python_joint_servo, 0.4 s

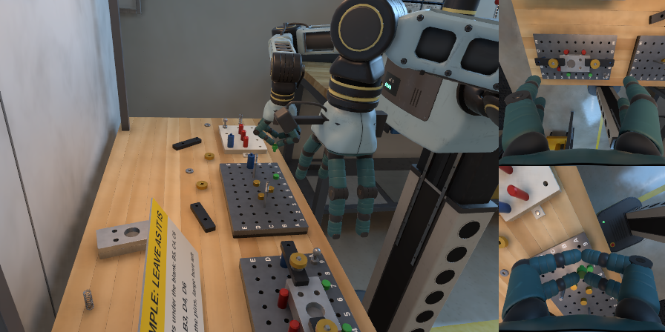R joints 73 50 -86 129 -102 98 104, 337 -164 96, -6 -13 -99, -90 43 0, 0, tips 19 -7 108, 19 6 108, -19 11 109, -19 -11 109. L joints 134 71 -120 118 -73 94 -47, 402 300 251, 0 0 -100, 0 -100 0, 112, tips 19 66 131, 19 -66 131, -19 -66 131, -19 66 131. Torso joints 738. Base. Camera 605 666 516, -20 -84 -50, -98 18 9
right.servo_j([1.277, 0.871, -1.496, 2.249, -1.781, 1.714, 1.822])
right.gripper.move(0.000)
right.move_thumb(0.019, -0.007, 0.108)
right.move_index(0.019, 0.006, 0.108)
right.move_middle(-0.019, 0.011, 0.109)
right.move_ring(-0.019, -0.011, 0.109)
left.servo_j([2.331, 1.244, -2.103, 2.054, -1.281, 1.642, -0.813])
left.gripper.move(0.112)
left.move_thumb(0.019, 0.066, 0.131)
left.move_index(0.019, -0.066, 0.131)
left.move_middle(-0.019, -0.066, 0.131)
left.move_ring(-0.019, 0.066, 0.131)
torso.move(0.738)
base.move(0.000, 0.000, 0.000)

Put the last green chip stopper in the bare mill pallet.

right.servo_j([1.275, 0.426, -1.552, 2.012, -1.807, 1.715, 1.958])
right.move_thumb(0.019, -0.005, 0.106)
right.move_index(0.019, 0.004, 0.105)
right.move_middle(-0.019, 0.005, 0.105)
right.move_ring(-0.019, -0.005, 0.105)
left.servo_j([2.332, 1.245, -2.102, 2.056, -1.279, 1.642, -0.812])
